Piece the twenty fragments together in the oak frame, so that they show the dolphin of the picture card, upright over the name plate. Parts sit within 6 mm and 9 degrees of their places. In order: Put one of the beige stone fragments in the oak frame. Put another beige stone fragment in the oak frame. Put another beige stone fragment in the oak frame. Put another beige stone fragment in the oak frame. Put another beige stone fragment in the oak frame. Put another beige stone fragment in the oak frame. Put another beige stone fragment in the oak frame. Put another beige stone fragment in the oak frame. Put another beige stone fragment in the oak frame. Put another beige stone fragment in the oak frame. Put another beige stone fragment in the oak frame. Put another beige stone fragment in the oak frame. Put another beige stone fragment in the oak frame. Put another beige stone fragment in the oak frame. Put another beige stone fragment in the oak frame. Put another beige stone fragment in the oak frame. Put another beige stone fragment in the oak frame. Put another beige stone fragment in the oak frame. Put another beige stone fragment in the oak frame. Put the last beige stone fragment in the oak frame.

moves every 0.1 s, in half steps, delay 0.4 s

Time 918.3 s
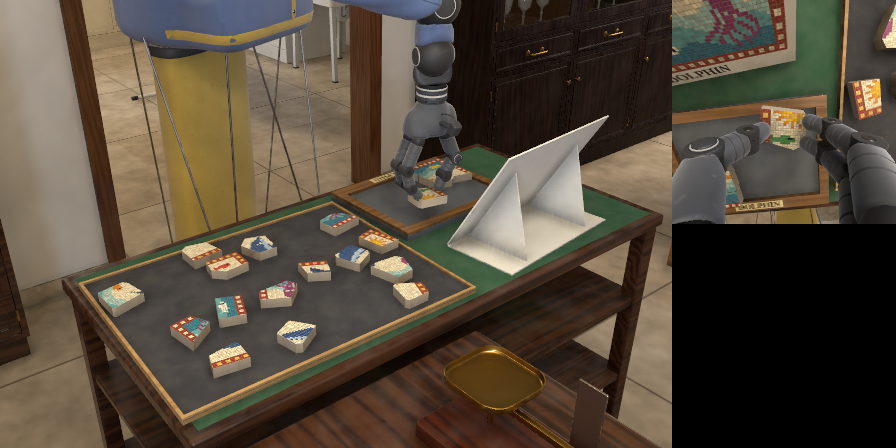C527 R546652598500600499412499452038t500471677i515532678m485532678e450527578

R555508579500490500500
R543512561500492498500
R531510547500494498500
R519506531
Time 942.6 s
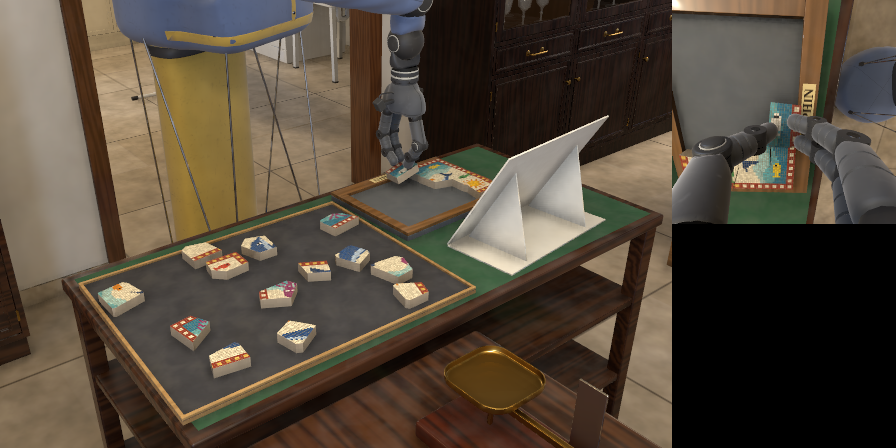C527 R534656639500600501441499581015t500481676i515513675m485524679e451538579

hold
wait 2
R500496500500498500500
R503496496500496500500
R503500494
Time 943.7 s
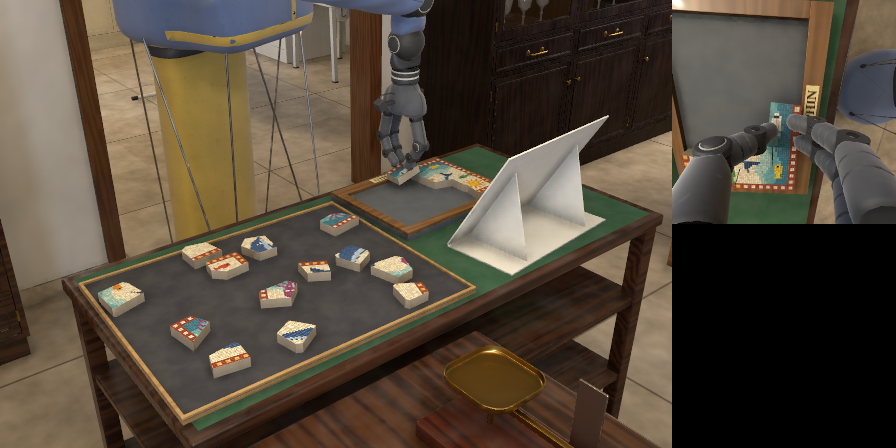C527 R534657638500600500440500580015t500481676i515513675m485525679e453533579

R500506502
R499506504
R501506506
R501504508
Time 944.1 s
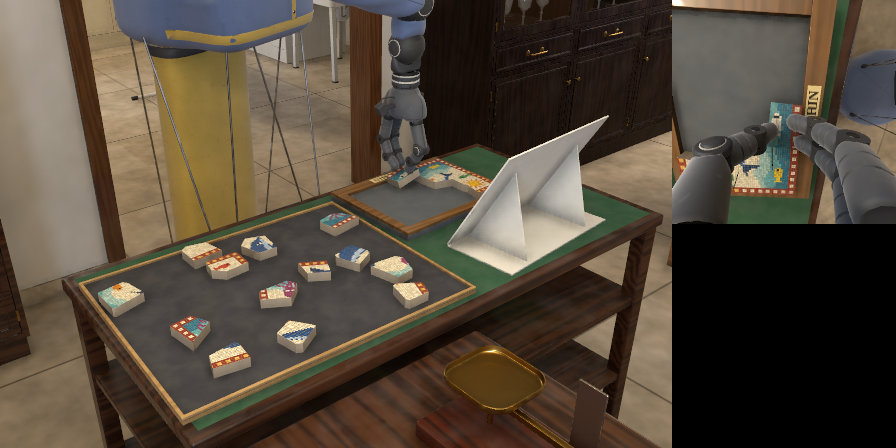C527 R534659638500600500440500580015t500481676i515513675m485525679e454532580

R501502508
R499500506t500506498i500498500m500492498
Rt500502500i500499500m500497500
Rt500495502i500504501m500504502
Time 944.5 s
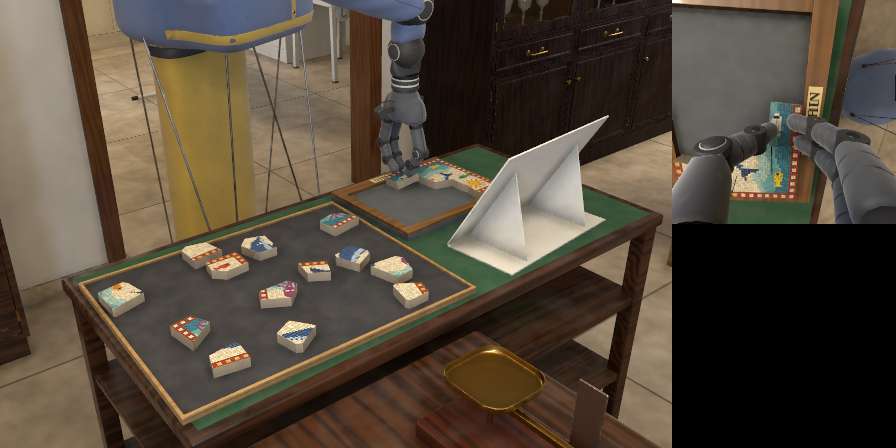C527 R534661638500600500440500580013t500482676i515513675m485523679e455533580

Rt500486504i500510503m500511503
Rt500484504i500511503m500513503
hold
hold
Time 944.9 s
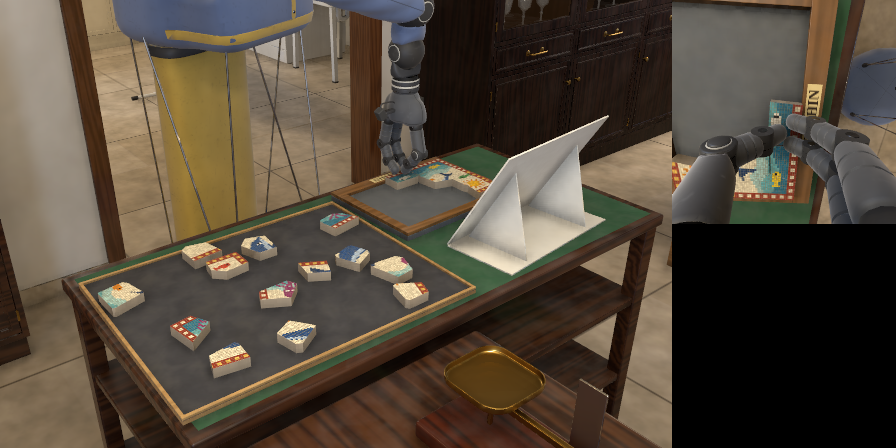C527 R534661639500600500440500580000t500492673i515512675m485510675e455533580

Rt500498500i500502500m500502500
hold
hold
hold
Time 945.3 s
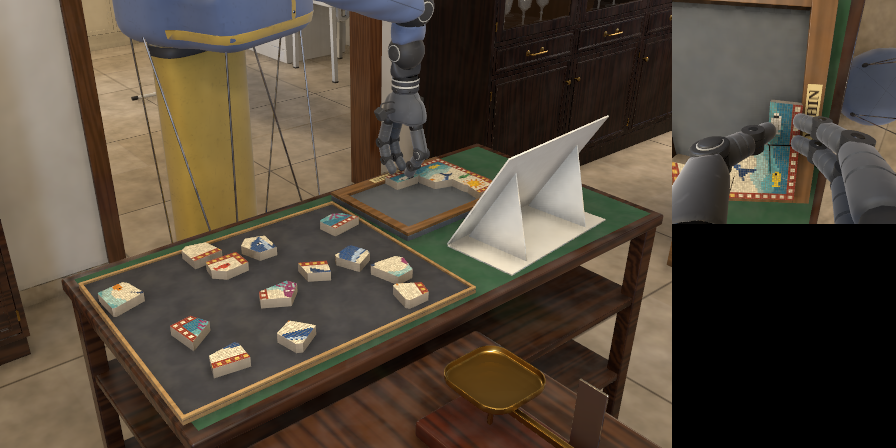C527 R534661639500600500440500580023t500476677i515522678m485522678e455533580

R500488502t500498500i500502500m500502500
R496478499
R489470492
R478468483500498500500t500496500i500504500m500504500
R460474468t500490500i500510500m500510500
R443482451500498502500t500490500i500510500
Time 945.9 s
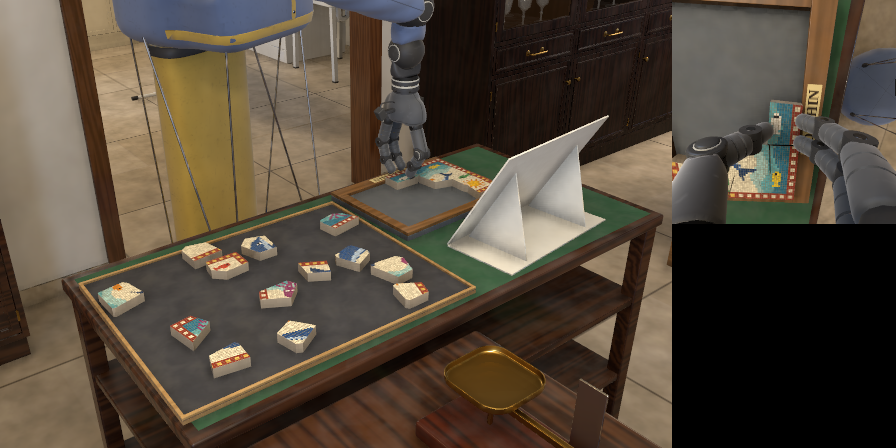C527 R534660639500600500440500580027t500474677i515524678m485524678e454532580

R425488434500496502500m500507500e399488470
R413494420500496500500e381488472
R406496415500496500500
R408496415
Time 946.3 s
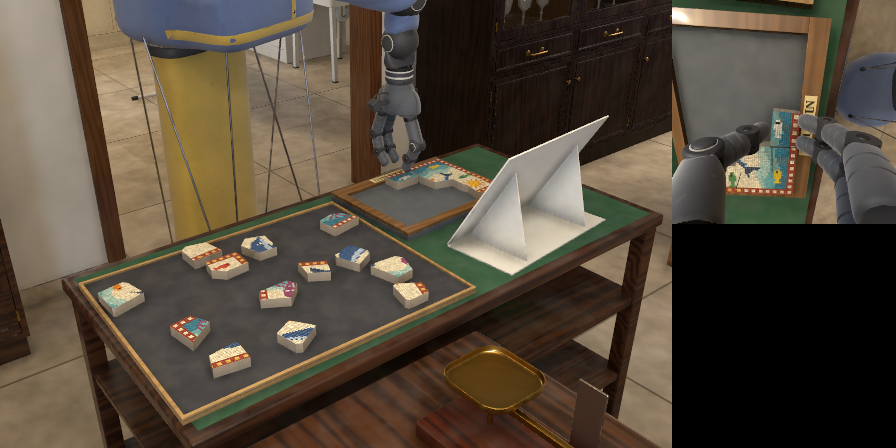C527 R528655633500600500439500579041t500467677i515531678m485531678e443529576

R407498417500496502500
R407496417e373498495
R407498417498496500500e376500503
R407498417498496500500e377502508
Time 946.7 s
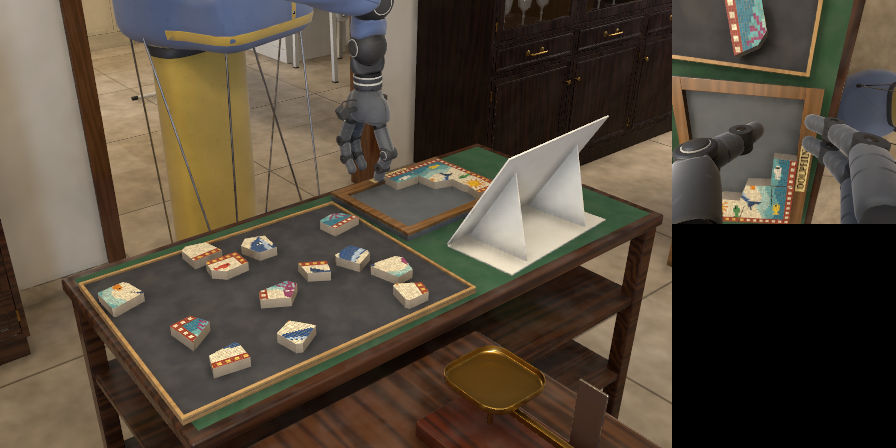C527 R508654615500600500437500577050t500463677i515536678m485535678e415528572

R406496415500496502500
R408494413
R407502417498498502500
R407498417498496500500
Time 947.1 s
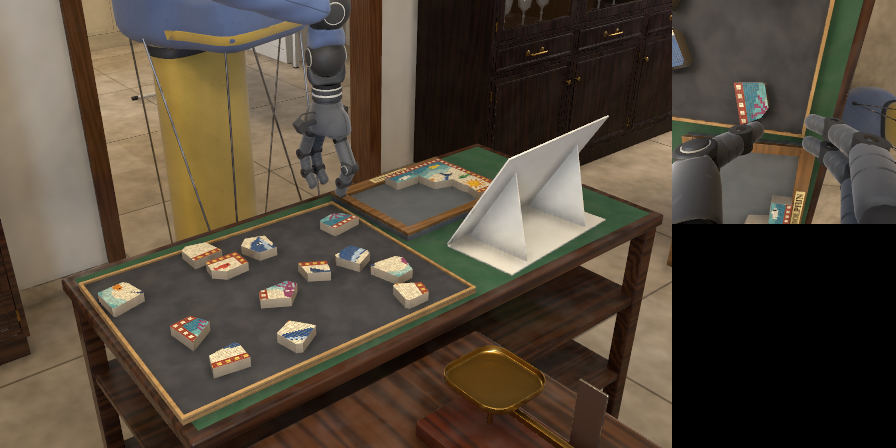C527 R487654597501600500434500575050t500463677i515536678m485535678e387528573

R407496417498496500500
R407496417498496502500
R409496417500496502500
R408498415
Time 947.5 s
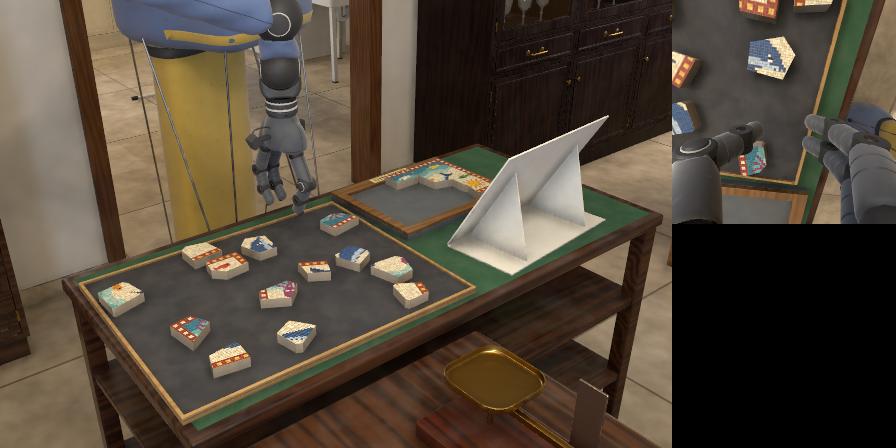C527 R466654579500600500432500574050t500463677i515536678m485535678e363530578

R408496415498496500500
R407496417
R406496417498496502500
R407494417
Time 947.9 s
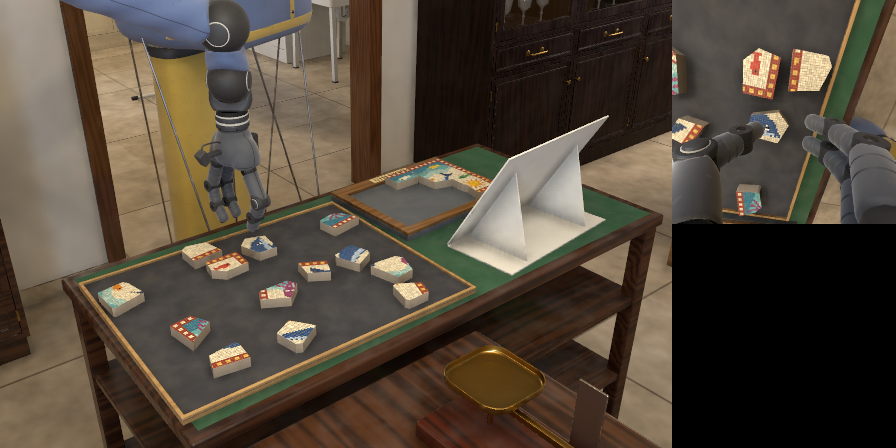C527 R445654560500600501430499572050t500463677i515536678m485535678e345532585

R418494425498498500500
R431494435498498500500
R445492451498498502500e489508508
R459492465498498502500e495508505
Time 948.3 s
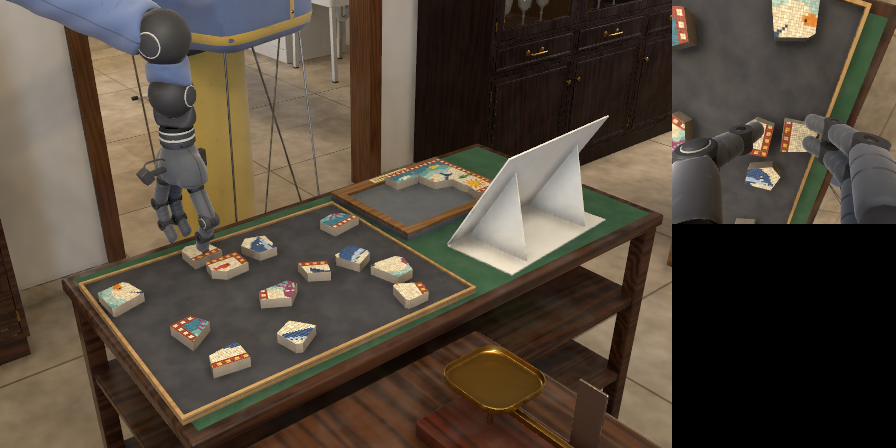C527 R424654542500600501428499569050t500463677i515536678m485535678e334534591

R473492478e500504502
R486494488e504500499
R494496497e507500497
Re507500497
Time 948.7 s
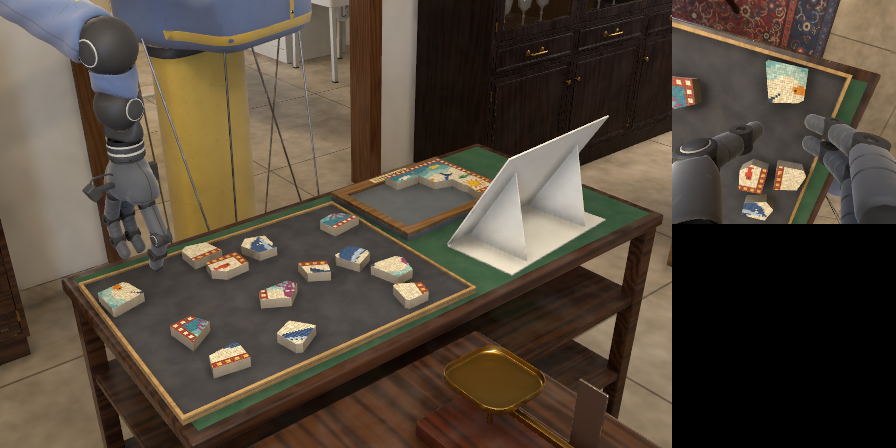C527 R410653529500600501427500568050t500463677i515536678m485535678e329535594

hold
hold
hold
hold
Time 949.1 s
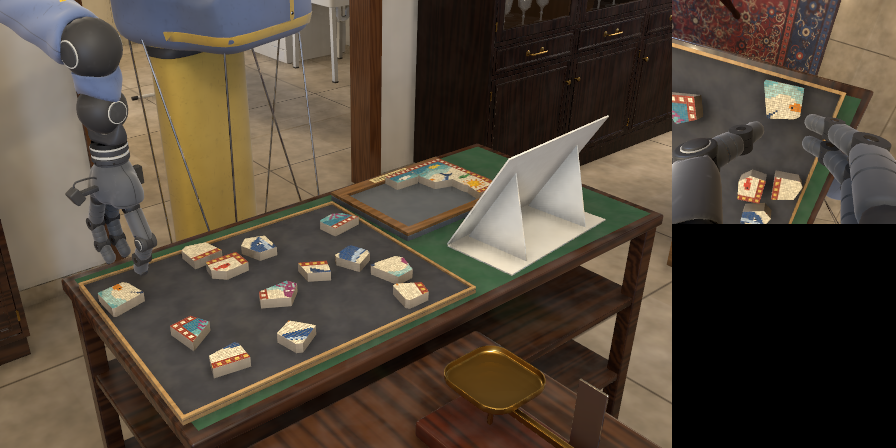C527 R407653526500600500427500568050t500463677i515536678m485535678e329535594

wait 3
R496504497500498500500t500502499i500498499m500498499
R491514493t500506499i500495499m500495499
R484520487500496500500t500502500i500498500m500498500
R480522485t500505499i500496499m500496499
R484522485498498500500t500498500i500501500m500502500
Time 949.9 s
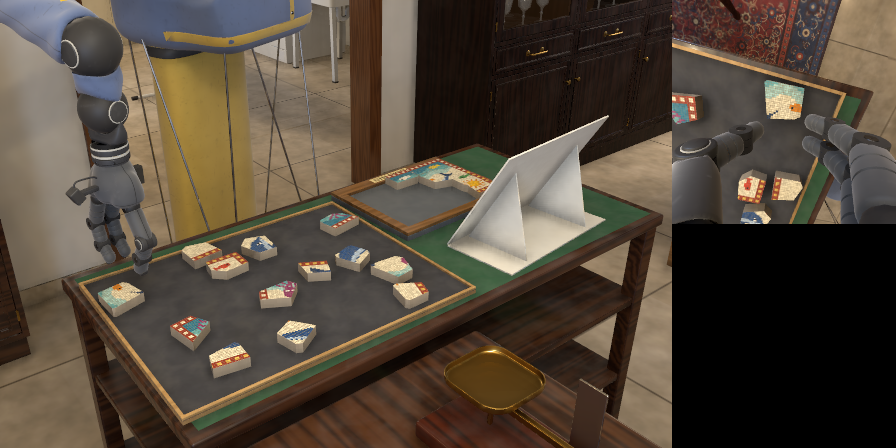C527 R407653526500600500426500568049t500463677i515535678m485535678e329535594

R487522490498498500500
R492520497t500497501
R498516502
R499510504
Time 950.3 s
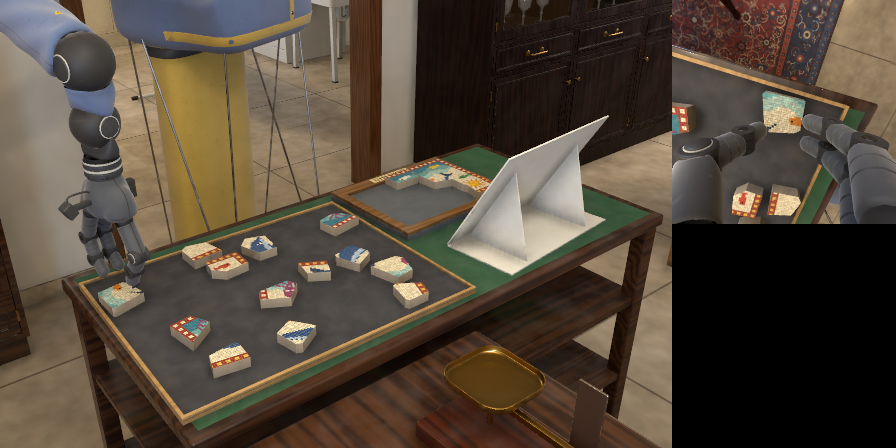C527 R403659522500600500425500566041t500468676i515532677m485532677e331535593

R499504504
hold
hold
Rt500504500i500497500m500497500
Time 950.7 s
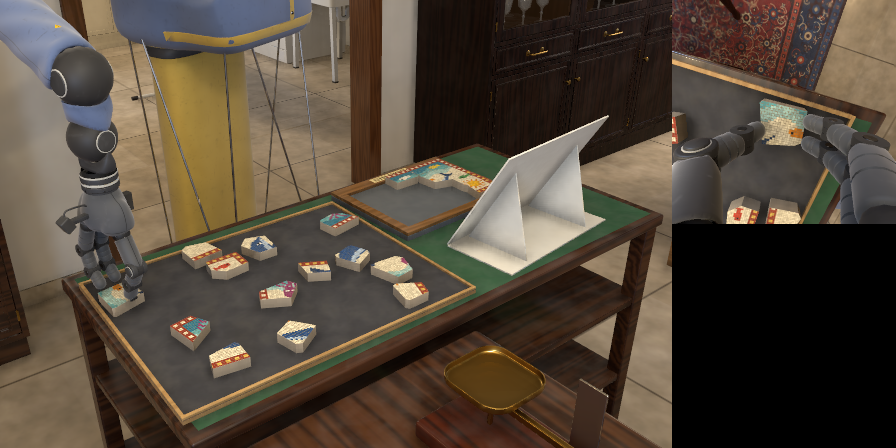C527 R402663522500600500425500566046t500464677i515533678m485534678e332535593

R500498502t500505500i500496501m500496501
Rt500505500
Rt500505500i500495500m500496500
Rt500505500i500494500m500495500
Rt500505500m500494500
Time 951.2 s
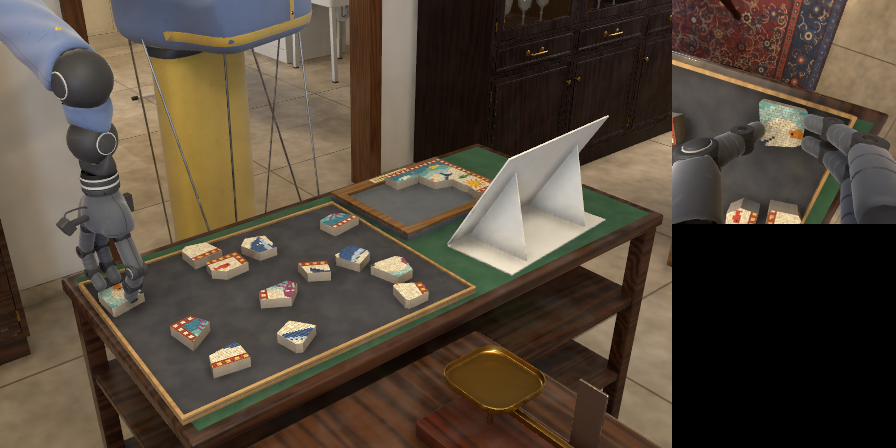C527 R402664522500600500425500566044t500466677i515532678m485533678e332535593

Rt500501500i500499500m500495500
Rt500505499i500496499m500497499
Rt500509497i500492498m500494498
Rt500513496i500489497m500491497
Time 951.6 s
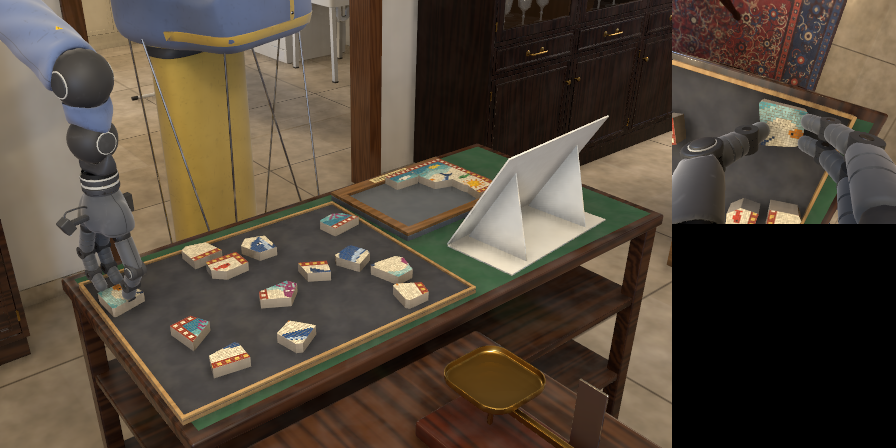C527 R402663522500600500425500566036t500470677i515530679m485528679e332535593

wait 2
R499484504
R501468504
R510454512500504500500
R523448522500508500500
R543454535500512500500
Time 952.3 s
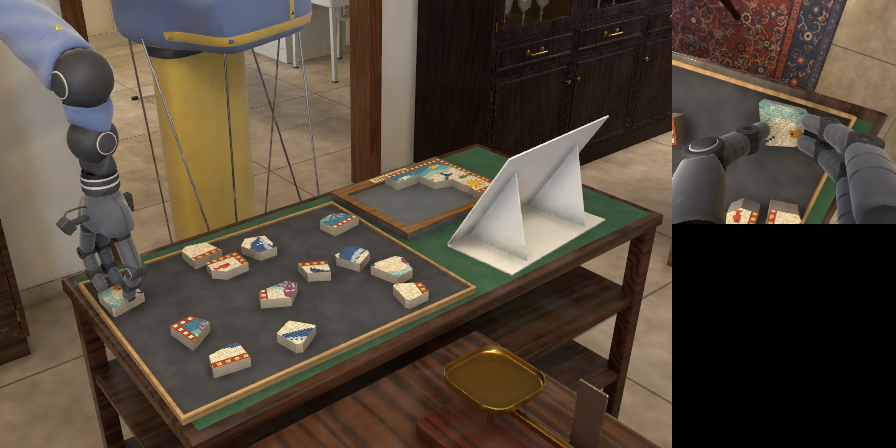C527 R402663522500600500425500566036t500471677i515530679m485528679e331535593

R559468550500518500500
R575484562500526500500
R590494574502530500500
R595496579502532500500
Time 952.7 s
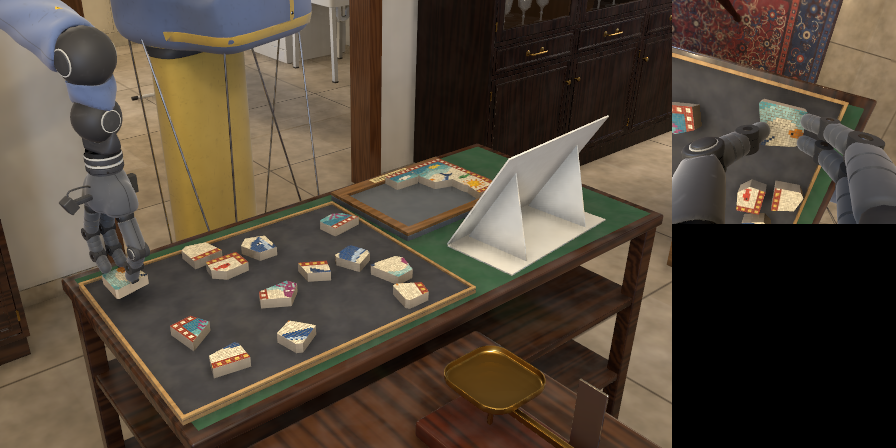C527 R407653525500600500428500570036t500471677i515530679m485528679e330535594

R595496579500532500500
R593496579500532500500
R595494581502532498500
R595496581502532498500
